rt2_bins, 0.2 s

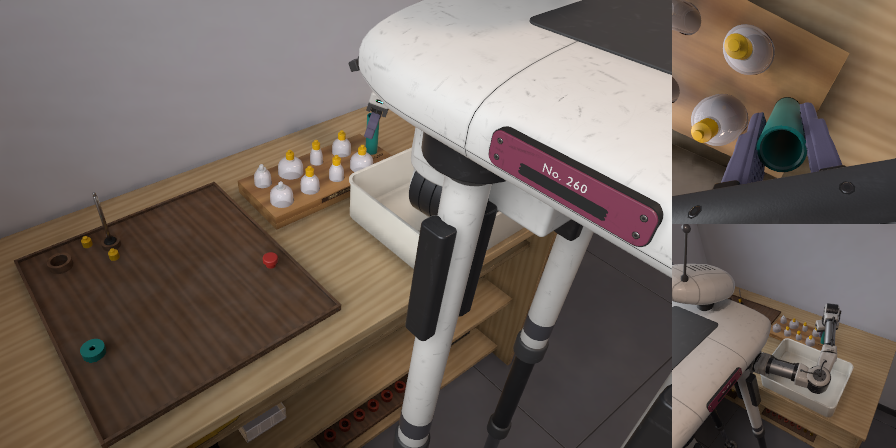R 689 -233 858, 19 15 -97, 61 -79 0, 29. Base. Camera -169 538 1528, 60 -47 -64, -61 -79 1

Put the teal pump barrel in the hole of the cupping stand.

0 128 128 120 128 128 128 213 128 128 128
